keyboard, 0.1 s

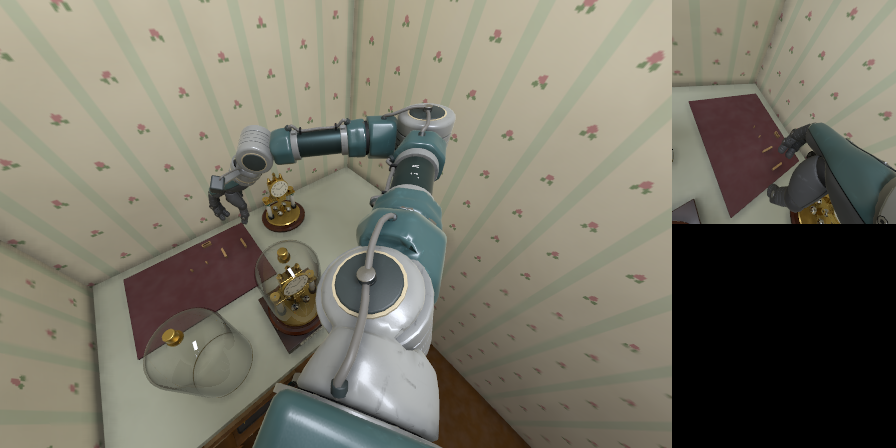R -268 431 400, -3 99 -12, -95 1 33, 46, tips 15 16 124, 23 77 126, 6 77 125, -10 40 66, -22 39 59. Base. Head -73 49. Camera 702, 0 75 66, 100 0 0

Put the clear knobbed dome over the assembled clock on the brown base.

> a2 r2 s15 i1 q4
